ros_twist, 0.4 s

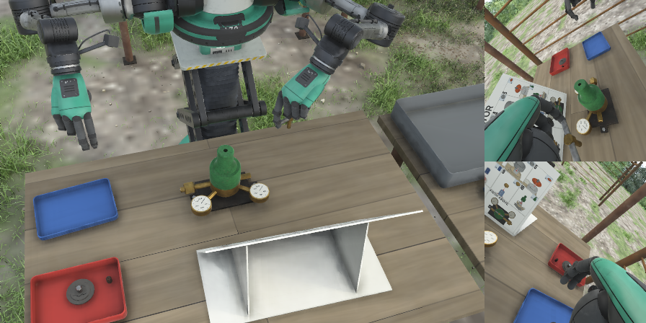R 454 -419 233, 0 0 -100, 100 -2 0, 56, tips 15 11 124, 24 82 125, 6 83 125, -10 40 66, -21 39 59. L 523 33 239, -1 1 -100, -38 92 1, 43, tips 15 -8 125, 15 -85 125, 6 -45 63, -10 -43 56, -22 -42 51. Base. Camera 1217 -322 982, -61 21 -76, 29 96 4

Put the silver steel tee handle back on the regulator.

right_twist: {linear: {x: -0.002, y: -0.009, z: -0.001}, angular: {x: 0.00, y: 0.00, z: 0.01}}
right_gripper: {position: 0.057}
right_thumb: {thumb_x: 0.000, thumb_y: 0.000, thumb_z: 0.000}
right_index: {index_x: 0.000, index_y: 0.000, index_z: 0.000}
right_middle: {middle_x: 0.000, middle_y: 0.000, middle_z: 0.000}
right_ring: {ring_x: 0.000, ring_y: 0.000, ring_z: 0.000}
right_little: {little_x: 0.000, little_y: 0.000, little_z: 0.000}
left_twist: {linear: {x: 0.013, y: -0.262, z: 0.012}, angular: {x: 0.00, y: 0.00, z: -0.64}}
left_gripper: {position: 0.028}
left_thumb: {thumb_x: 0.000, thumb_y: 0.000, thumb_z: 0.000}
left_index: {index_x: 0.000, index_y: 0.000, index_z: 0.000}
left_middle: {middle_x: 0.000, middle_y: 0.000, middle_z: 0.000}
left_ring: {ring_x: 0.000, ring_y: 0.000, ring_z: 0.000}
left_little: {little_x: 0.000, little_y: 0.000, little_z: 0.000}
cmd_vel: {linear: {x: 0.000, y: 0.000}, angular: {z: 0.000}}
